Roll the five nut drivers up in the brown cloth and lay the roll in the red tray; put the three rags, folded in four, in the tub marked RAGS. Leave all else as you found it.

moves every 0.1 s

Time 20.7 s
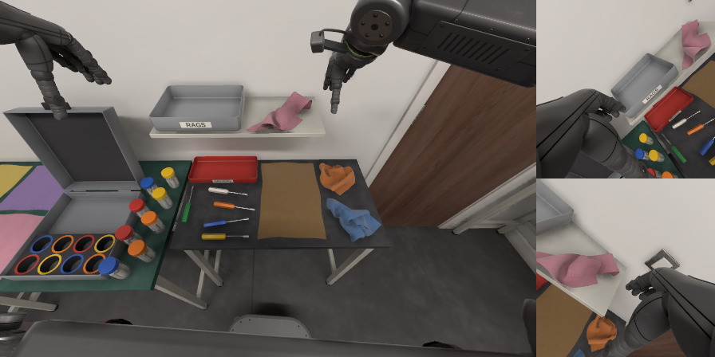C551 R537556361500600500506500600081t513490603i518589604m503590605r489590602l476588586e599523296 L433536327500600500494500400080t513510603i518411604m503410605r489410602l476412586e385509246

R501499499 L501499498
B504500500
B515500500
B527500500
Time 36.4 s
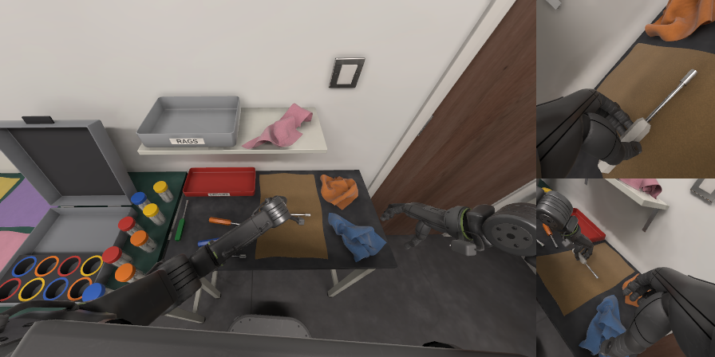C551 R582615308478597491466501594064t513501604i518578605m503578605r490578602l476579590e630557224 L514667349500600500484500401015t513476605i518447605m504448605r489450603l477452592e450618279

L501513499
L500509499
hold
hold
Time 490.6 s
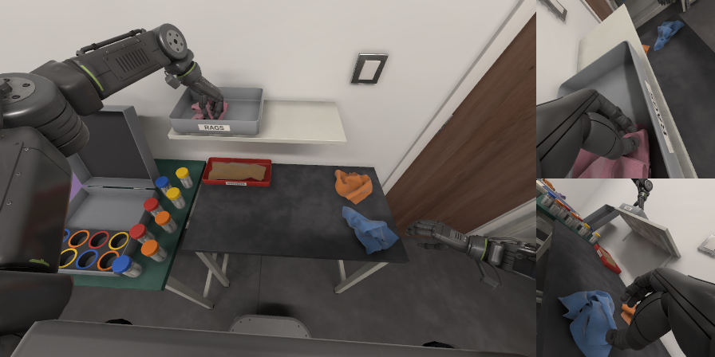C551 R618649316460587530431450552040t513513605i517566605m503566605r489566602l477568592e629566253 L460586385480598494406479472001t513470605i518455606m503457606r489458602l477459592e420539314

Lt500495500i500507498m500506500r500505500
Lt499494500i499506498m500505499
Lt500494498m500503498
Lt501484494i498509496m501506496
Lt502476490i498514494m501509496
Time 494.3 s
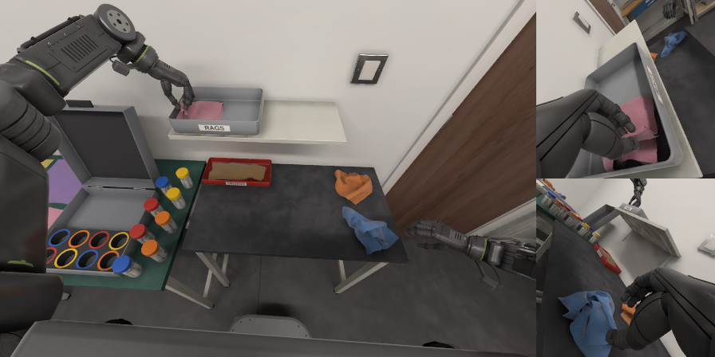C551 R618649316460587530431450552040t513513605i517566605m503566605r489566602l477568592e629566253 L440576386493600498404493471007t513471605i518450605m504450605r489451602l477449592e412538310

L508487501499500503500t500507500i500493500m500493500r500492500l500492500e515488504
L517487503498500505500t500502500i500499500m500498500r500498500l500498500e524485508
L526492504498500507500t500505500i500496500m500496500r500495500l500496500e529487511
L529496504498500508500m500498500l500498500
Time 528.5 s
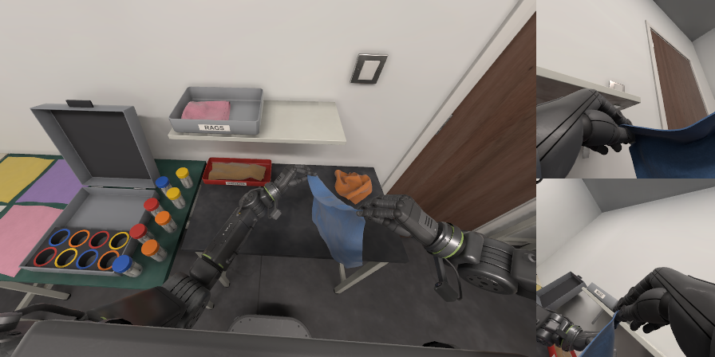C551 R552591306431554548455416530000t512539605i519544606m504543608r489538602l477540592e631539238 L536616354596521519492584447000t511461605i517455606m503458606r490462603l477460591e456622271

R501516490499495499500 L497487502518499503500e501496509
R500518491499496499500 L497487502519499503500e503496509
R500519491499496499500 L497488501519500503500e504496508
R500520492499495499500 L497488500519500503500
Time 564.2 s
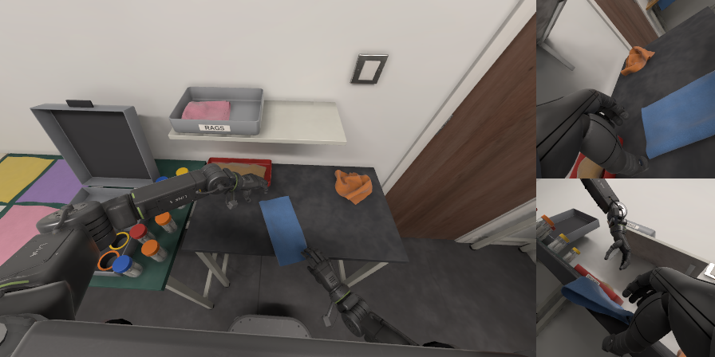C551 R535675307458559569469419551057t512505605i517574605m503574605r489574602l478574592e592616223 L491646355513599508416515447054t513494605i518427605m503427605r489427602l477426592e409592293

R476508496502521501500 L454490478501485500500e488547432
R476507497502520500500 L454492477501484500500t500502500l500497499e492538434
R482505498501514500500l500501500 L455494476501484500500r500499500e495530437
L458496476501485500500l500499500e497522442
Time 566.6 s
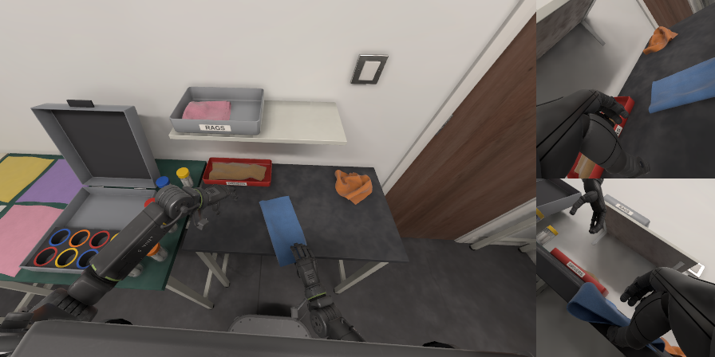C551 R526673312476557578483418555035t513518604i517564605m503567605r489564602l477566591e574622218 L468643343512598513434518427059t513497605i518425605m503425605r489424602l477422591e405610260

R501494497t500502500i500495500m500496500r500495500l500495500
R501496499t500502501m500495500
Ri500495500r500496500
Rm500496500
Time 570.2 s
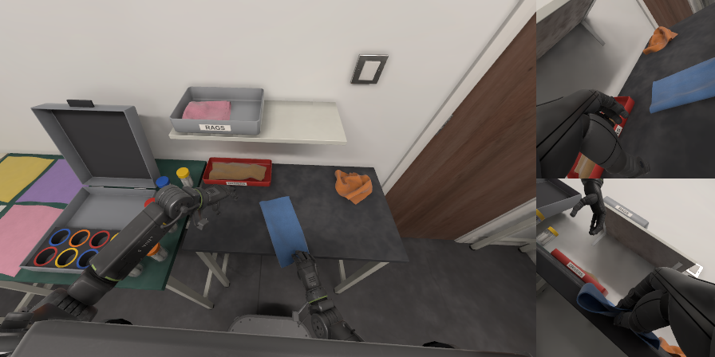C551 R526674311476557578483418555000t511533605i519541605m503545607r489540603l477540592e574621217 L468642343512598513434518427059t513497605i518425605m503425605r489424602l477422591e405610260

Re493500496
Re482501490
Re473501486
R501501499500501500500e469501485
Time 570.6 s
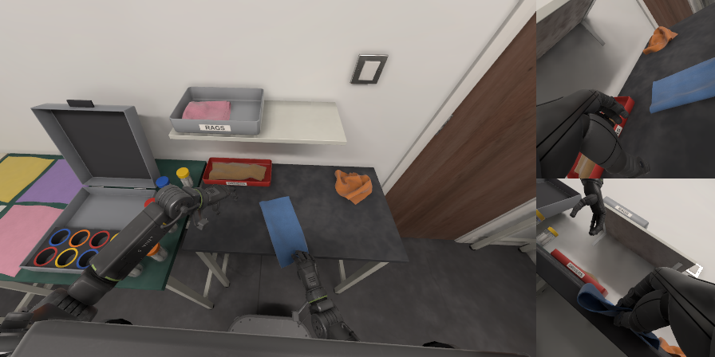C551 R526674311476557578483418554000t511533605i520542605m503545607r489540603l477540592e569622214 L468643343512598513434518427059t513497605i518425605m503425605r489424602l477422591e405610260

Re468500487
Re467499489
Re466498491
R501497500498500500500e474497491
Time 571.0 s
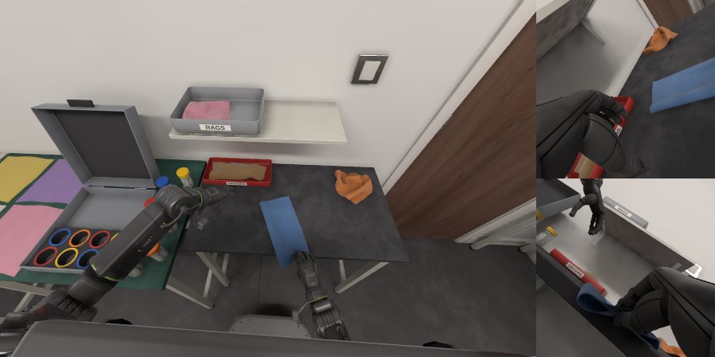C551 R526673311476557579483418554000t511534605i520542605m503545607r489540603l477540592e558621210 L468642343512598513434518427059t513497605i518425605m503425605r489424602l477422591e406610260

R500490500497500499500
R500484501496500499500m501489495
R500482501496500499500t504525489
R500481502496500499500
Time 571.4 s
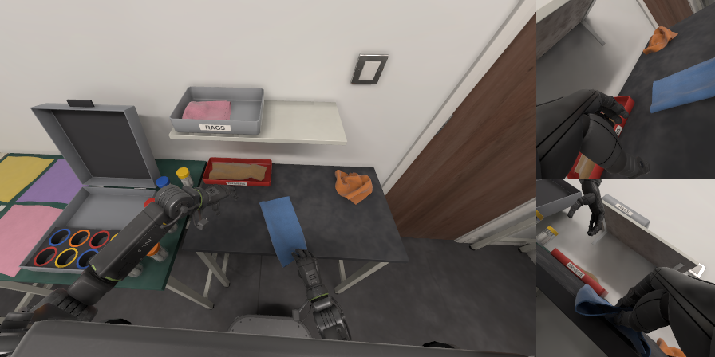C551 R526669311477561576482420558000t511535605i520542605m504544607r489539602l477540592e556620206 L468642343512598513434518427059t513497605i518425605m503425605r489424602l477422591e405610260

R500481502496500499500
R498480507495500498500m500489495
R496480513493500498500
R495479517492500498500t504526488i496486493
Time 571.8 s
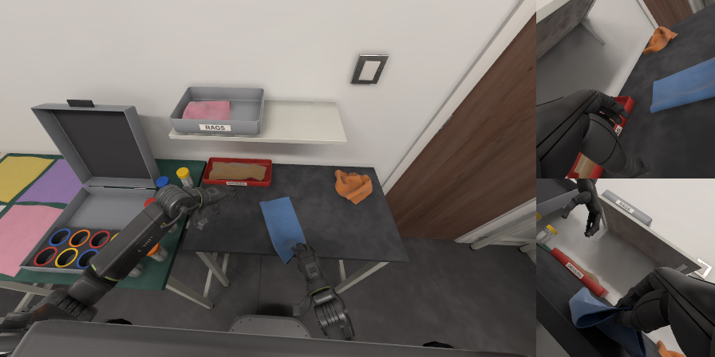C551 R525663313478565573481424562000t511535605i520542606m503543607r489539602l477540592e558619204 L468642343512598513434518427059t513497605i518425605m503425605r489424602l477422591e405610260

R494479519492500498500
R494478520492500497500t504526489i496485493
R494478519491500497500
R494481521491500497500
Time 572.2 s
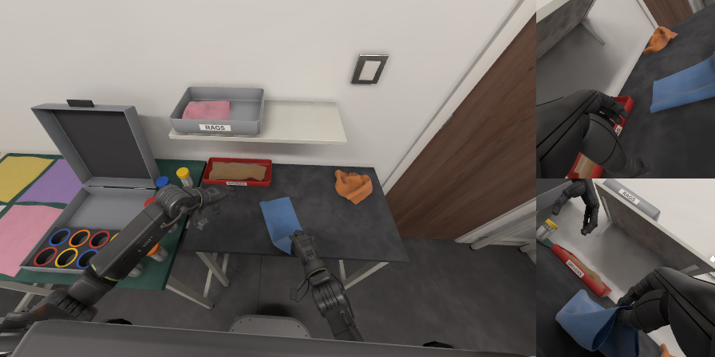C551 R523655321480574564478433571000t511536605i519543606m502543607r489539602l477540592e562621209 L468642343512598513434518427059t513497605i518425605m503425605r489424602l477422591e405610260

R493486523490500497500
R492490525489500497500e510510535
R492491526489500497500
R492492527489500497500
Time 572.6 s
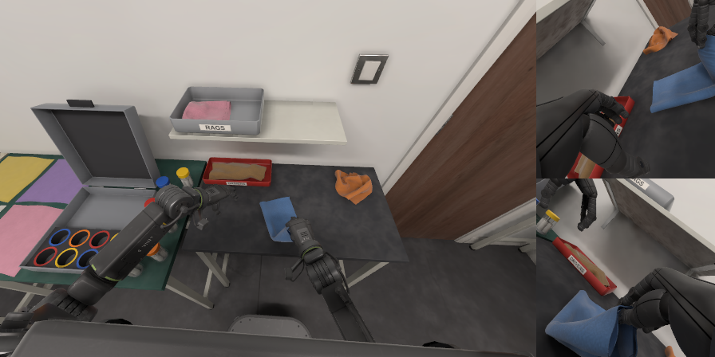C551 R520651330484583554476444579000t511536605i519544606m502543607r489539602l477540592e565624220 L468642343512598513434518427059t513497605i518425605m503425605r489424602l477422591e405610260

R492492526488500497500e506507544
R491495525488500496500e508504547
R492499524488500496500e510501548
R493503524489500496500e509499549
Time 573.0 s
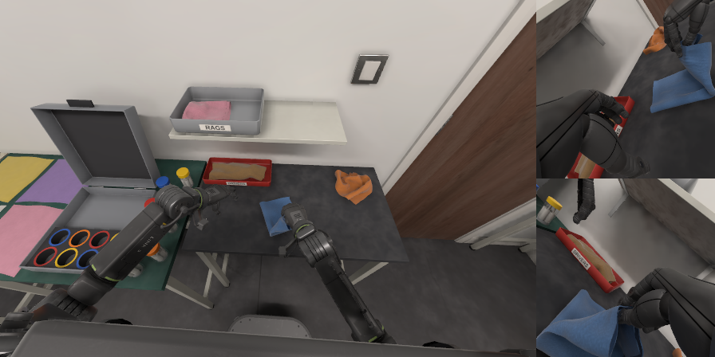C551 R517650338487590542474456586000t511536605i519544606m502543607r489539602l477540592e567626236 L468642343512598513434518427059t513497605i518425605m503425605r489424602l477422591e405610260

R493505524489500497500e505497546
R493506524489500497500e502495545
R493506523488499497500e501492546
R493507521489499497500e503490544
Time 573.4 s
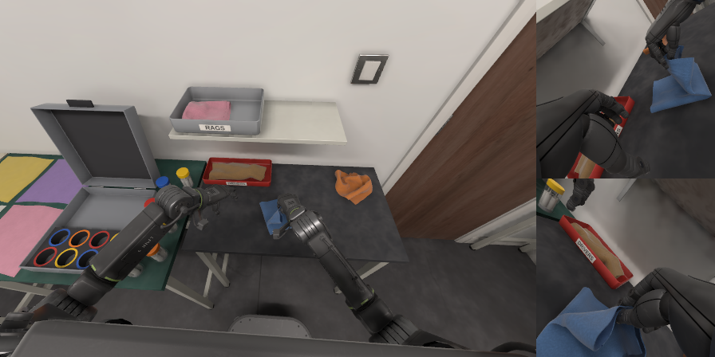C551 R514653347491596528472471592000t511536605i519544606m502543607r489539602l477540592e568624253 L468642343512598513434518427059t513497605i518425605m503425605r489424602l477422591e405610260

R495509518490500497500e503489541
R496511516490500497500e500489535
R496512514490500497500
R496512514490500497500
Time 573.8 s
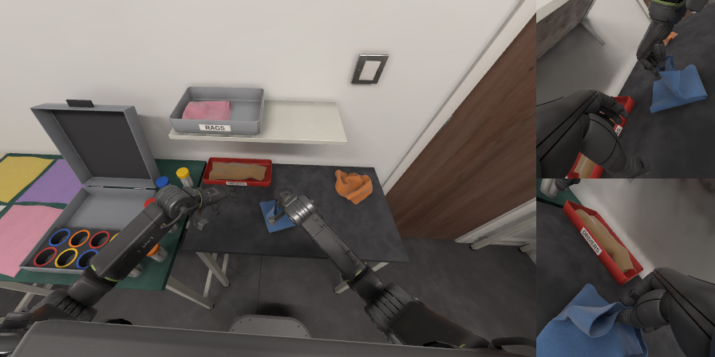C551 R512657353495599515471484595000t511536605i519544606m502543607r489539602l477540592e568621265 L468642343512598513434518427059t513497605i518425605m503425605r489424602l477422591e405610259

R496513514490500497500
R497509510493500498500
R498504505
hold
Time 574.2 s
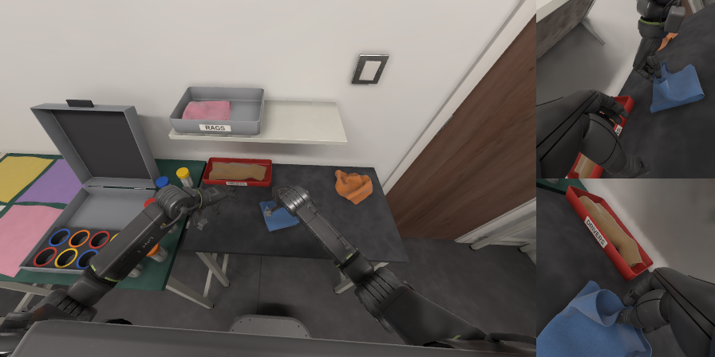C551 R511661357498600506471494596000t511536605i519544606m502543607r489539602l477540592e564619272 L468643343512598513434518427059t513497605i518425605m503425605r489424602l477422591e405610259

hold
hold
hold
R500505503497500499500
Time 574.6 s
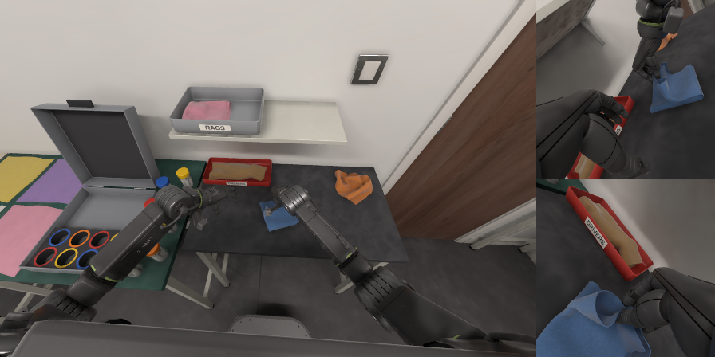C551 R511661357498600505471494596000t511536605i519544606m502543607r489539602l477540592e564618272 L468643343512598513434518427059t513497605i518425605m503425605r489424602l477422591e405610259

R499510507494500498500
R498512510493500498500
R498512510493500498500
R499510508493500498500
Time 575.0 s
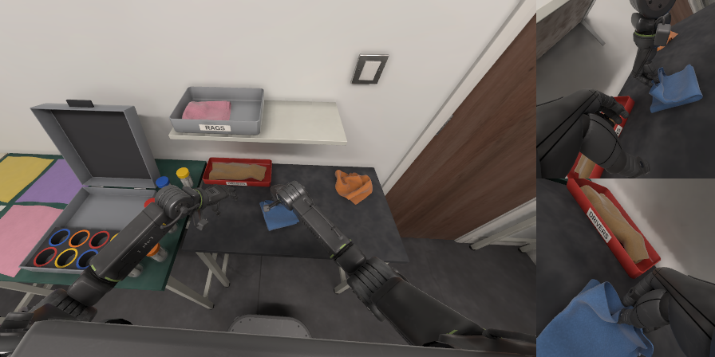C551 R510665360501600497471503596000t511536605i519544606m502543607r489539602l477540592e560616277 L468643343512598513434518427059t513497605i518425605m503425605r489424602l477422591e405610259

R499508505494500498500
R500506504495500499500
R499506503496500499500
R499506504496500499500
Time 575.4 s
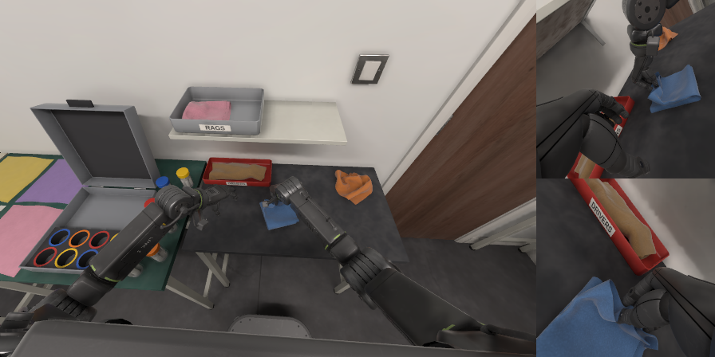C551 R510668362502600490471510595000t511536605i519544606m502543607r489539602l477540592e557614281 L468642343512598513434518427059t513497605i518425605m503425605r489424602l477422591e405610259

R500505503497500498500
R500503502498500499500
hold
hold
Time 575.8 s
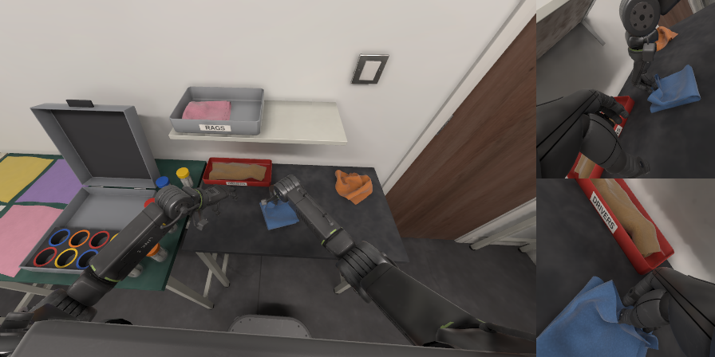C551 R510670363504599487471513595000t511536605i519544606m502543607r489539602l477540592e555612284 L468643343512598513434518427059t513497605i518425605m503425605r489424602l477422591e405610259

hold
hold
hold
R502500499
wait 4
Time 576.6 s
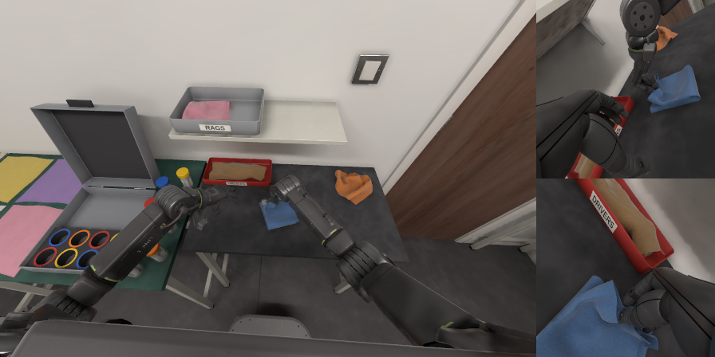C551 R510670363504599487471513595000t511536605i519544606m502543607r489539602l477540592e555612284 L468643343512598513434518427059t513497605i518425605m503425605r489424602l477422591e405610259

hold
R500500500
R500500502t503519492i497487494m502492495r500501500l500501500
R500500503t502504497i498498498m502500497r500507500l499506500
R500499503t502500499i499498499m502500498r500504500
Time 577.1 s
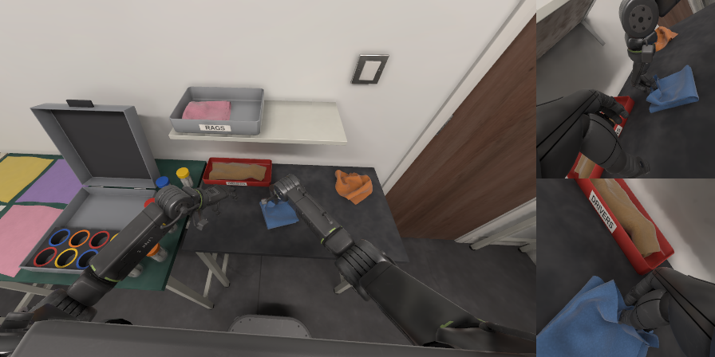C551 R510670364504599487471513595000t510537605i517545606m502544607r489540602l477541592e554611284 L468643343512598513434518427059t513497605i518425605m503425605r489424602l477422591e405610259

R499499503t503493500i501504499m501505498r500509500l500508500
R499498503t503496500i500500499m501501498r500503500l500504500
R499498504t502491500i500507499m501507499r500507500l500507500
R499499504t500496500i500503500m500503500r500503500l500503500
